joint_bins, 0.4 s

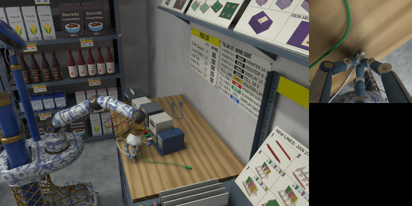R joints 19 60 -63 55 37 91 103, 431 -423 877, -24 -5 -97, -95 -19 24, 6, tips 0 -18 146, 8 3 147, -6 3 146. Torso joints 395. Base. Camera 88 -1472 1790, 38 80 -46, 90 -43 -2

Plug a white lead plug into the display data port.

130 132 130 119 129 132 133 0 128 138 126 128 127 128 126 130 129 128 128 128 128
